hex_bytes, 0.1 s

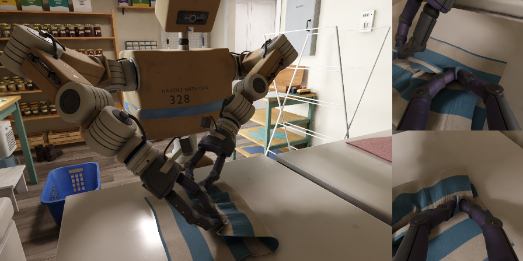R 21 283 373, 73 67 -13, -18 0 -98, 0, tips 0 -8 148, 0 8 149. L -16 283 488, -52 59 -62, -76 0 64, 0, tips 0 7 148, 0 -10 148. Base. Camera 332, -1 30 95, 100 3 0

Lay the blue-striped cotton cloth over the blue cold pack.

8278007D28008008008E380068B82080099F82C8378017E1800800800FFF8008A781F80074C833800800800
